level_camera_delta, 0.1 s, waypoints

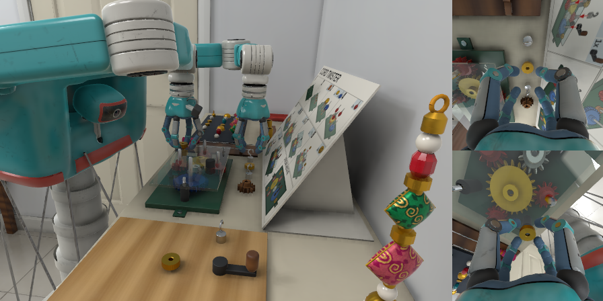R -106 250 728, -1 100 0, -97 -1 26, 35, tips 0 -24 123, 24 0 124, 0 24 123, -24 0 123. L 71 247 721, 0 100 0, 78 0 62, 40, tips 0 26 123, 27 0 124, 0 -27 124, -27 0 124. Base. Camera 314, 1 34 94, 100 -3 0

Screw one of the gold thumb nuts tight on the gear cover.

R499500500500466500499t500500500i500500500m500499500r500500500 L500499500500502500501t500500500i500500500m500500500r500500500 B500500500
